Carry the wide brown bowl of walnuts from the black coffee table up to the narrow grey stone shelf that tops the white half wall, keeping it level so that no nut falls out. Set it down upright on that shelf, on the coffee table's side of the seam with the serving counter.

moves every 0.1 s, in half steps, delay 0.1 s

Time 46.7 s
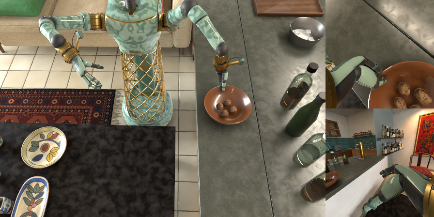C558 R433704416577563498506489401080t513490603i518589604m503590605e369697485 L560746428505570429492429430001t513469604i518456605m503456604e522678481

Lt500502500i501497500m500497500
L500498504t500502500i501496500m500496500
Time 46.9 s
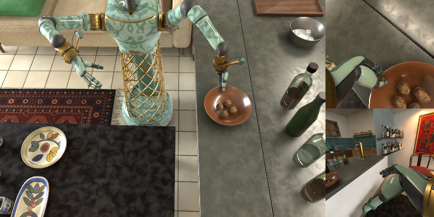C558 R433704416577563498506489401080t513490603i518589604m503590605e369697485 L560746428505570429492429430004t513472604i519455605m503455605e522678481

L498496505t500507500i501490500m500490500
L498492508t500517499i500483500m500486500
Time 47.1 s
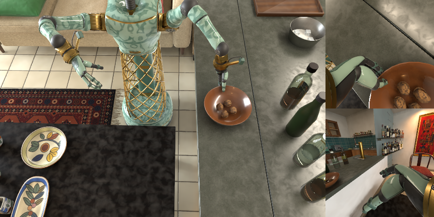C558 R433704416577563498506489401080t513490603i518589604m503590605e369697485 L560746428505570429492429430008t513473604i519452605m503452604e522677481

L499486510t500513500i499485501m500487501
L499476514t500508500m500489501
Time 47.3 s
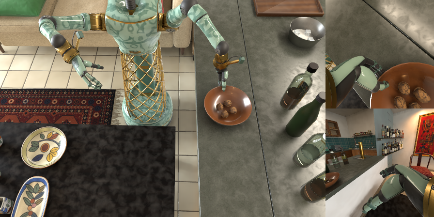C558 R433704416577563498506489401080t513490603i518589604m503590605e369697485 L560745429505570428492429430027t513482604i520442605m503443604e521677482

L496468518i499496500
L494458526i499498500
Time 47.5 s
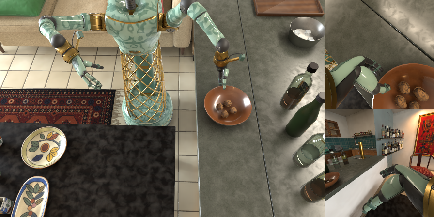C558 R433704416577563498506489401080t513490603i518589604m503590605e369697485 L560742430505570428492429430037t513486604i519436606m503437605e521676484

L490450533
L479448541
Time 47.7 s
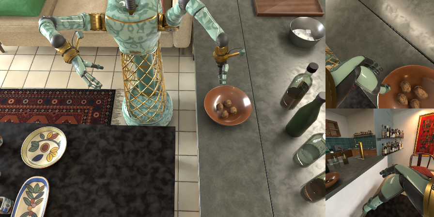C558 R433704416577563498506489401080t513490603i518589604m503590605e369697485 L559737433505570428492429430039t513487604i518435606m503435605e519674486

L467448548e453476530
L460460544e440482519
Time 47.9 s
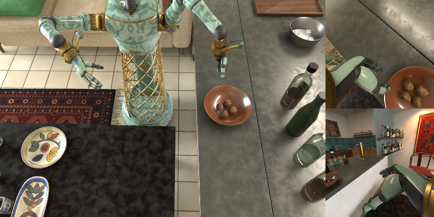C558 R433704416577563498506489401080t513490603i518589604m503590605e369697485 L557731438505569428492429430039t513487604i518435606m503435605e516671491

L460474535e441488509
L467484527e452494503
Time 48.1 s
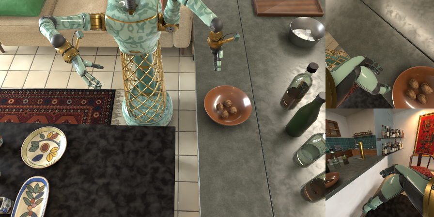C558 R433704416577563498506489401080t513490603i518589604m503590605e369697485 L552727442506569428492429430039t513487604i518435606m503435605e510668494

L477490521m501500500e463500499
L489496513
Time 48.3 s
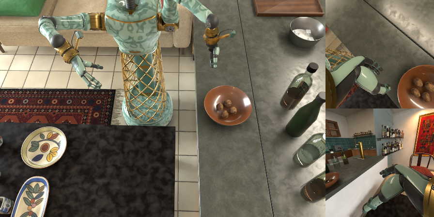C558 R433704416577563498506489401080t513490603i518589604m503590605e369697485 L549725445506569428492429430039t513487604i518435606m503435605e504667495

hold
hold
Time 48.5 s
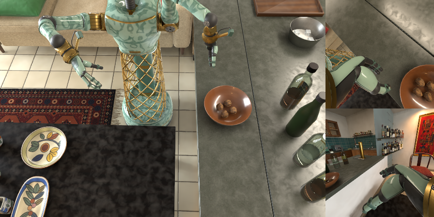C558 R433704416577563498506489401080t513490603i518589604m503590605e369697485 L548725446506570428492429430039t513487604i518435606m504435605e501667496

hold
hold
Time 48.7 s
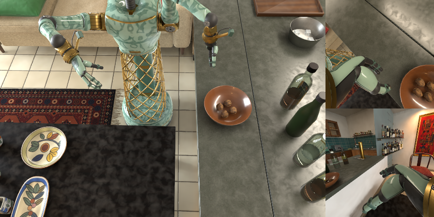C558 R433704416577563498506489401080t513490603i518589604m503590605e369697485 L548725446505570428492429430039t513487604i518435606m504435605e501667495

hold
hold
L501502502
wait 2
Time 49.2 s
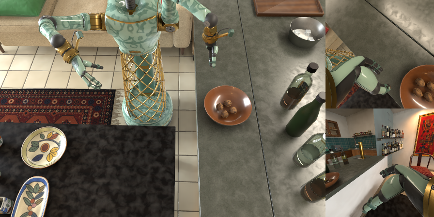C558 R433704416577563498506489401080t513490603i518589604m503590605e369697485 L548725446505570429492429430039t513487604i518435606m504435605e502667495

hold
hold
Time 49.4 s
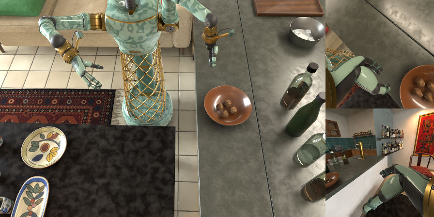C558 R433704416577563498506489401080t513490603i518589604m503590605e369697485 L548725445505570429492429430039t513487604i518435606m504435605e502667495

hold
hold
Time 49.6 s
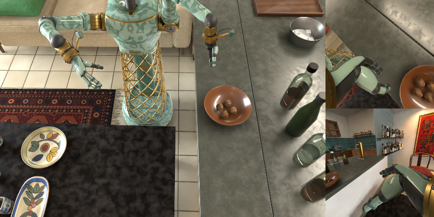C558 R433704416577563498506489401080t513490603i518589604m503590605e369697485 L548725446505570429492429430039t513487604i518435606m504435605e502667495

hold
hold
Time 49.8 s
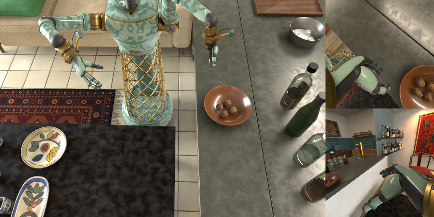C558 R433704416577563498506489401080t513490603i518589604m503590605e369697485 L548725446505570429492429430039t513487604i518435606m504435605e502667495

hold
hold
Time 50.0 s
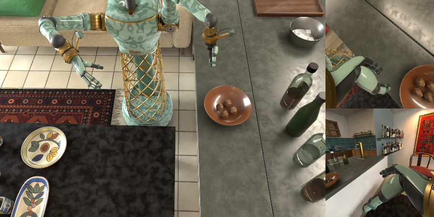C558 R433704416577563498506489401080t513490603i518589604m503590605e369697485 L548725446505570429492429430039t513487604i518435606m504435605e502667495

done
